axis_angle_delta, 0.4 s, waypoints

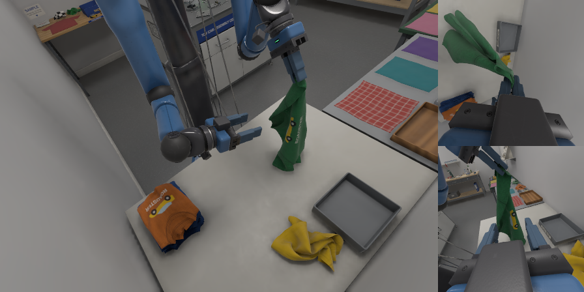R 468 -110 343, 17 95 -26, 99 -17 1, 59. L 492 53 425, 63 -11 -77, 77 -4 64, 7. Base. Camera 790 -385 796, -56 28 -78, 61 78 -16

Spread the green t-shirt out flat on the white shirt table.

right position: 0.0 0.0 0.0; rotation: -0.95 0.30 0.02 0.1
left position: 0.0 0.0 0.0; gripper: 0.8
base: 0.0 0.0 0.0
